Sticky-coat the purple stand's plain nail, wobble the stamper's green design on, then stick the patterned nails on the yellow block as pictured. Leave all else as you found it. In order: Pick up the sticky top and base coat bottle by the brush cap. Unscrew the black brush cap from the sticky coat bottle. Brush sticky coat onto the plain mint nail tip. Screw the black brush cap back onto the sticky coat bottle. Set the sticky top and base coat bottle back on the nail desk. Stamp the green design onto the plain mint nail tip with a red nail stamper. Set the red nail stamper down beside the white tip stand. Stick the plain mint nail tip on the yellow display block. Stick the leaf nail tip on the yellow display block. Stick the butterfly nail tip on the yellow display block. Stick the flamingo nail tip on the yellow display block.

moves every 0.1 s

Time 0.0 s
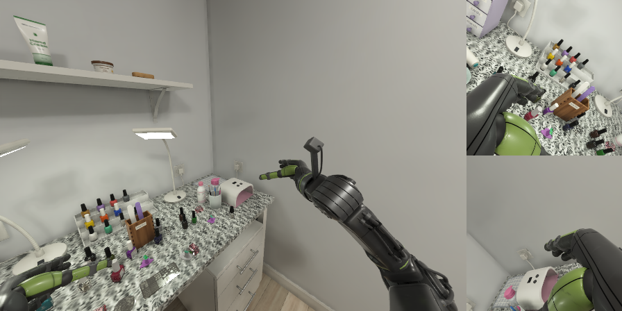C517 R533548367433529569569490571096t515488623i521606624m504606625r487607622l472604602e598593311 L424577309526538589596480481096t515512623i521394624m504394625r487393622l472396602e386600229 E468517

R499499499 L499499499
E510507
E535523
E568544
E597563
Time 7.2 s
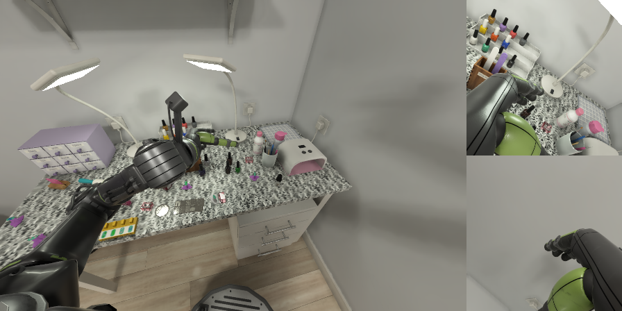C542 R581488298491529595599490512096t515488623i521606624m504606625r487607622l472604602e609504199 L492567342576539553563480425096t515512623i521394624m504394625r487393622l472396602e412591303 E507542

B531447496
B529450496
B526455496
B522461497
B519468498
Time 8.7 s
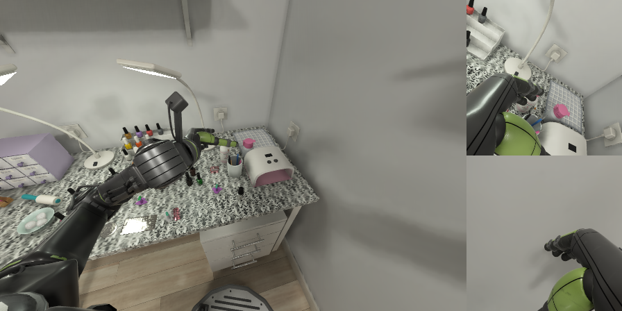C542 R581488298491529595599490512096t515488623i521606624m504606625r487607622l472604602e609504199 L492567342576538553563480425096t515512623i521394624m504394625r487393622l472396602e412591303 E507542

hold
hold
hold
Li501500500r500511501l500502501
Li502500500m501500500r500542494l502524507
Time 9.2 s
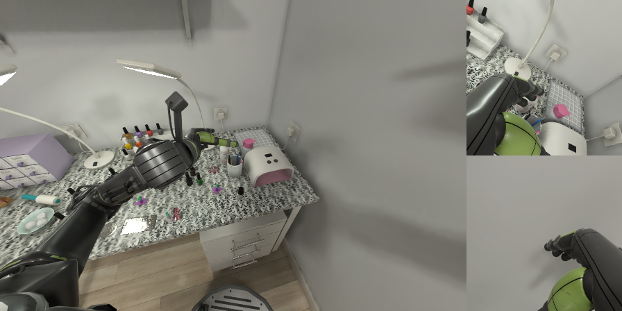C542 R581488298491529595599490512096t515488623i521606624m504606625r487607622l472604602e610504199 L492567342576538553563480425096t515512623i522395624m504394625r487401622l472398603e412591303 E507542

Li502500500m502500500r502563467l506554496
Lr503550448l507561468
Ll505538455
Ll501511465
Ll500500486
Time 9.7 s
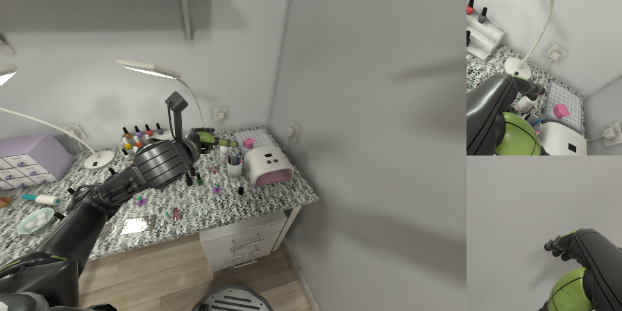C542 R581488298491529595599490512096t515488623i521606624m504606625r487607622l472604602e610504199 L492567342576538553563480425096t515512623i523394624m506394625r490460571l478462564e412591303 E507542

Lr500500495l501500495
Ll501499497
Ri501500500r500489501l500498501 Ll500499497
Ri502500500m501500500r500458494l502476507 Ll500499499
Ri502500500m502500500r502437467l506446496
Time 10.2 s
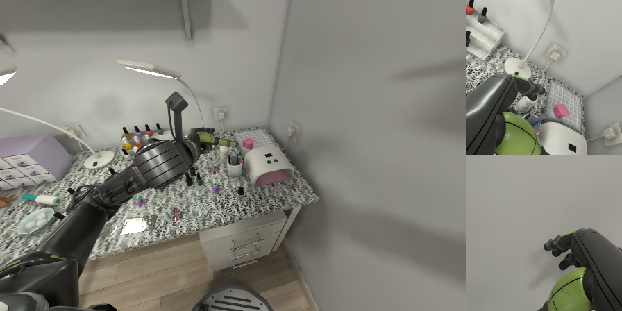C542 R581488298491529595599490512096t515488623i522605624m505606625r487576620l473589608e610504199 L492567342576538553563480425096t515512623i523394624m506394625r490460566l479461560e412591303 E507542

Rm502500500r503450448l507439468
Rl505462455
Rl501489465
Rl500500486
Rr500501495l501500495 Lt500499500i501501500m500501500
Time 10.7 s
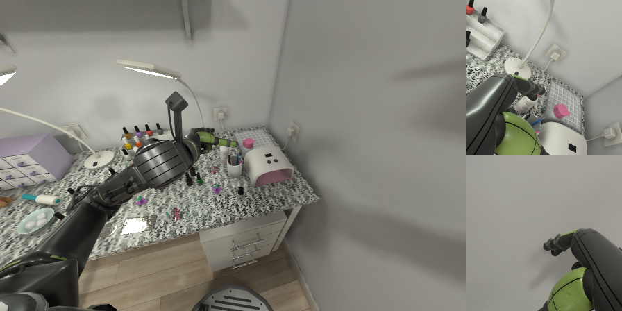C542 R581488298491529595599490512096t515488623i523606624m506606625r490540570l478538563e610504199 L492567342576538553563480425096t515512623i523395624m506394625r490460566l479461560e412591303 E507542

Rl501501497 L505504516501503502500t500488501i500515501m500512500
Rl500501497 L512510540502507505500i500515501
Rr500500499l500501499 L515512547503512509500t500486501i500513500m500512500e494495500
L515508536505518514500t500490500i500511500m500512500e490487502
L514502522507522516500t500489500i500512500m500512500e489483503
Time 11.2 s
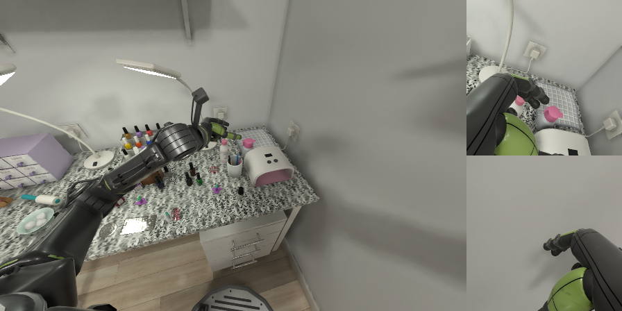C542 R581488298491529595599490512096t515488623i523606624m506606625r490541566l479539560e609504199 L499572359578549538546495412066t515494624i523415625m506412625r490460566l479461560e410588303 E507542

L512498512507523517500t500488500i500512500m500512500
L511499505507523517500t500488500i500505500m500511500
L510500502507523517500t500496500i500504500m500505500
L509505500507523517500t500498500m500504500
L508510498507523517500t500501500i500501500m500501500
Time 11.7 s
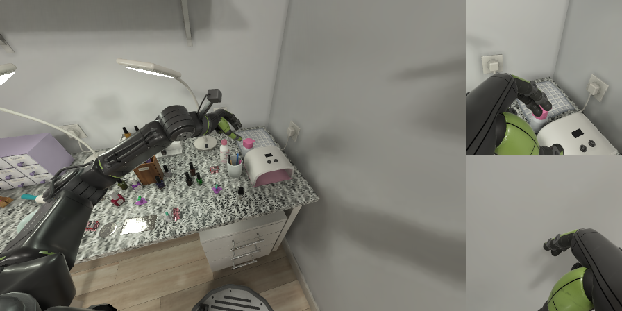C542 R581488298491529595599490512096t515488623i523606624m506606625r490541566l479539560e609504199 L505575360571569515507514401045t515484625i523425625m506424625r490460566l479461560e407579305 E507542

L507515496507522517500t501491499i500504500m500505499r500499499l500500499
L506519493507522517500t500499500i500501500m500501500r500499500
L506524491506523517500t500489498i500506499m500506499r500500499l500500499
L505528490506523517500t499501500i500499500m501499500r500500501l500500501
L505531488507523517500e503495503
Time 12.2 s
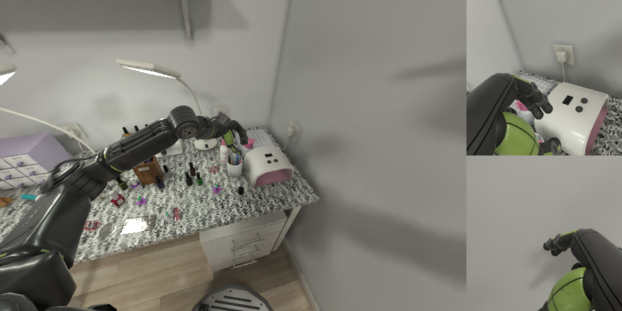C542 R581488298491529595599490512096t515488623i523606624m506606625r490541566l479539560e609504199 L507589355544590497455519413034t515477624i523428625m506428625r490460566l479461560e407575307 E507542

L505534487507522517500t500505501
L504535486507522517500
L504536485507523517500l500500499
L504537486506522517500r500500499
L504537485506522517500
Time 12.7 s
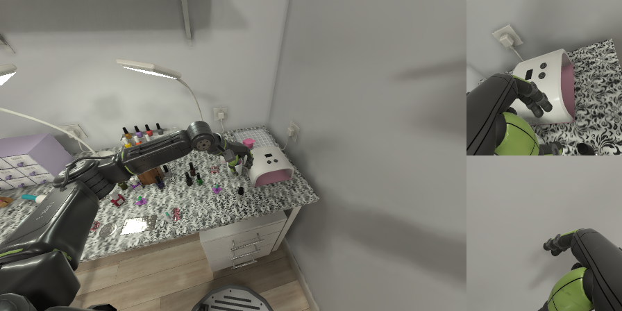C542 R581488298491529595599490512096t515488623i523606624m506606625r490541566l479539560e610504199 L508610347511599496419507442040t515481624i523426625m507426625r490460566l478461559e411575309 E507542

L503537488505518513500
L501536493504511508500
L500526496502505504500
L499511498
hold
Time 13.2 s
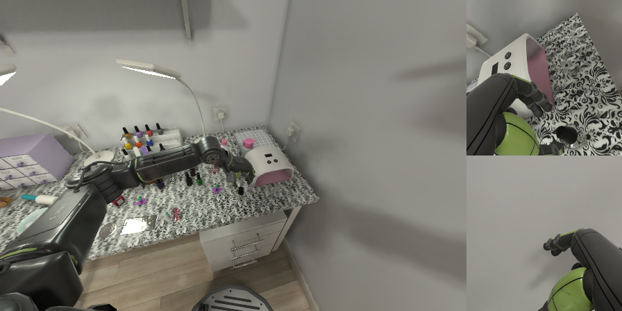C542 R581488298491529595599490512096t515488623i523606624m506606625r490541566l479539560e609504199 L509624345500600500411500455040t515481624i523426625m507426625r490460566l478461559e415580309 E507542

hold
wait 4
L499498500
hold
hold
L499501499t500498500i500501500m500501500
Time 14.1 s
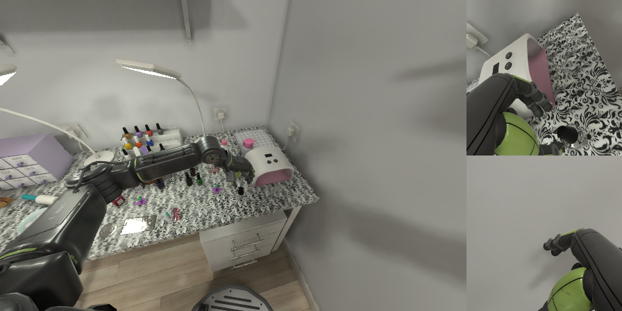C542 R581488298491529595599490512096t515488623i523606624m506606625r490541566l479539560e609504199 L508623345500600500411500455040t515481624i523426625m507426625r490460566l478461559e415579309 E507542

L499507498t500496500i500502500
L499514496500500501500t501489498i500505499m499504499r500500498l501500499e500503499
L499517496t500496499i500502500m500501500r499500500l501500500
L499516497500501501500t500502500i500499500r500500501l500500501
L498515498m500499501l500500501
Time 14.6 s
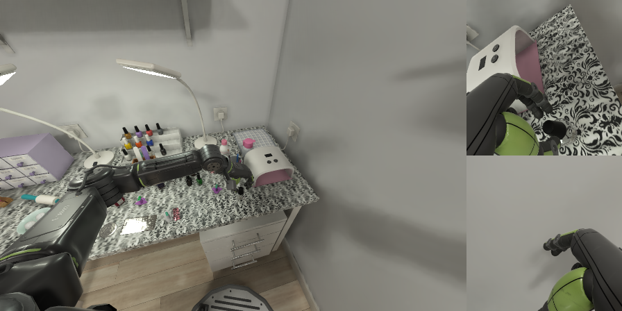C542 R581488298491529595599490512096t515488623i523606624m506606625r490541566l479539560e609504199 L508631343498600500410498456033t515476624i523428625m507428625r490460566l479461560e415582308 E507542

L499512499
L499507499
hold
hold
Lt500495500i500504500m500505500
hold
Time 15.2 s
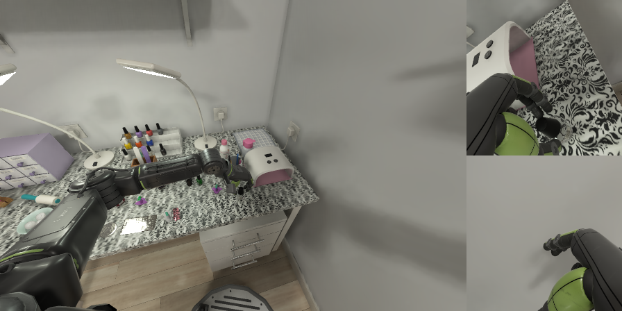C542 R581488298491529595599490512096t515488623i523606624m506606625r490541566l479539560e609504199 L508634343498600500410498456034t515477624i523428625m506429625r490460566l479461560e415583308 E507542

Li500504500m500505500
L500499500t500497500i500504500m500505500
Lt500497500i500504500m500505500
Lt500497500i500504500m500505500
Lt500497500i500504500m500505500
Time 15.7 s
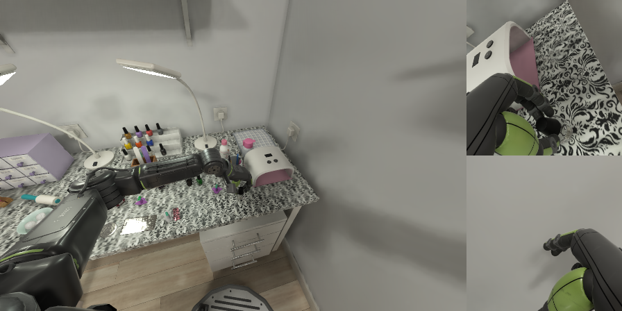C542 R581488298491529595599490512096t515488623i523606624m506606625r490541566l479539560e609504199 L508634343498600500410498456020t515472624i523435625m506437625r490460566l479461560e415583308 E507542

Lt500501500i500504500m500505500
Li500505500m500500499
Li500505500
Li500503500
Lt500491498i499502499m500505499r500500499l500500499
